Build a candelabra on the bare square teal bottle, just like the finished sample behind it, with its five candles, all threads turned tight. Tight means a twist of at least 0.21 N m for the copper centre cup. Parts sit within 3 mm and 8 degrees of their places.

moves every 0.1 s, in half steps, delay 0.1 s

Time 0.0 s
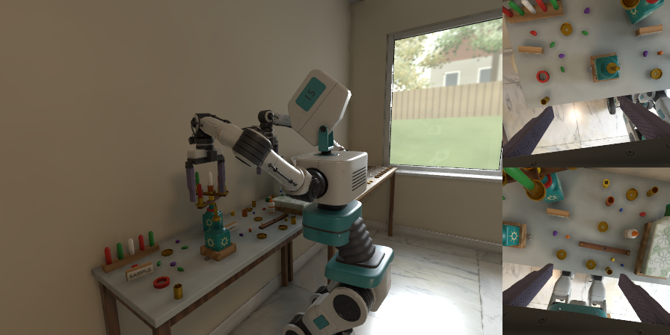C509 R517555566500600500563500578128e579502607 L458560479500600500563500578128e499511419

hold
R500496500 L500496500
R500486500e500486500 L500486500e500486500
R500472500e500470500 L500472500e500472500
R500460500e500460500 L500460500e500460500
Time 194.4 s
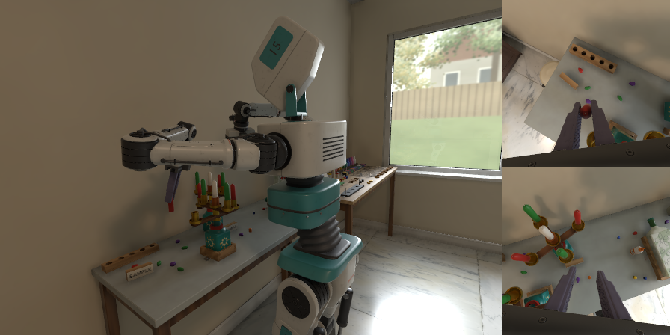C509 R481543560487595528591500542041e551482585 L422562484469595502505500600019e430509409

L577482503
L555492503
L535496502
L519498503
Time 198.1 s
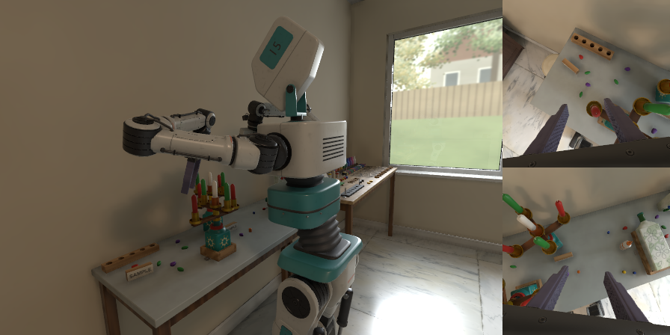C509 R497543562486595528591501542070e565483590 L437553479470595501504500600070e432501409

R500500500 L443500417
L444508416
L448514417
L451520424
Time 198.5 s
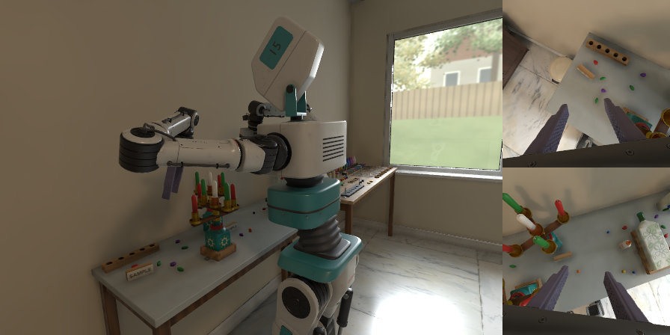C509 R497543562487595528591501542070e565483590 L426553461470595502504499600070e440508388

L462520442
L474516462
L484510478
L492506489
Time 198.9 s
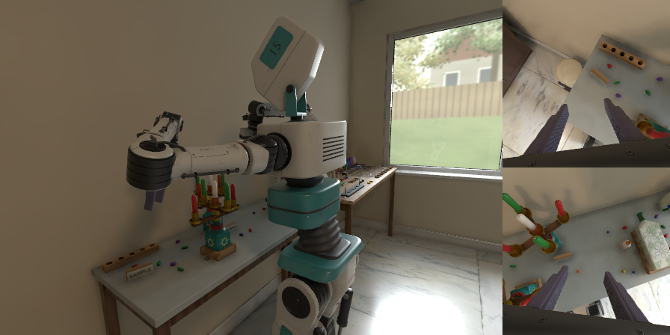C509 R497543562487595528591501542070e565483590 L418557448470595502504500600070e449514376

L498502495
hold
hold
hold
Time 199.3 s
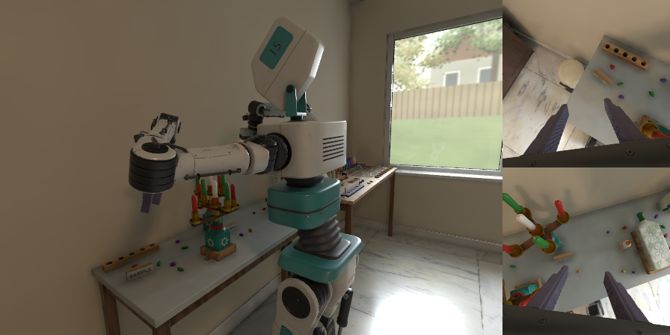C509 R497543562487595528591500542070e565483590 L417558446470595501504500600070e450515374

hold
hold
hold
hold
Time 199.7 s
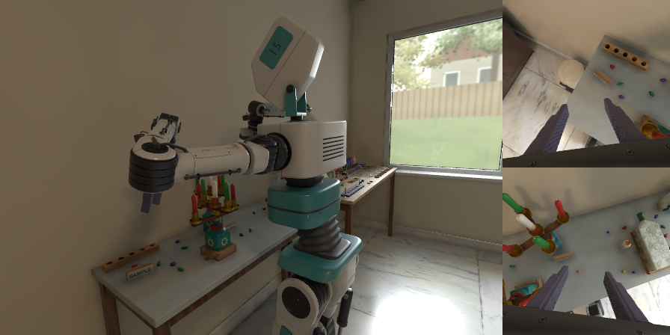C509 R497543562487595528591500542070e565483590 L417558446470595501504500600070e450515375

hold
hold
hold
hold
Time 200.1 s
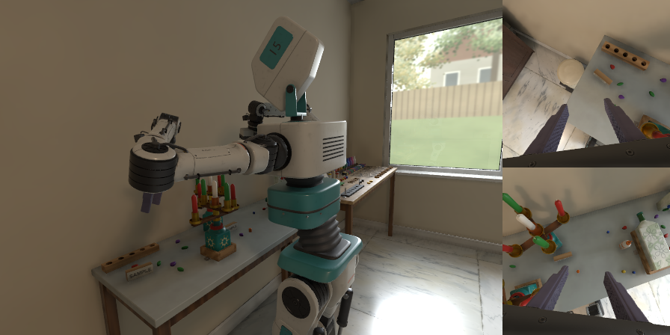C509 R497543562487595528591500542070e565483590 L417558446470595501504500600070e450515375

done
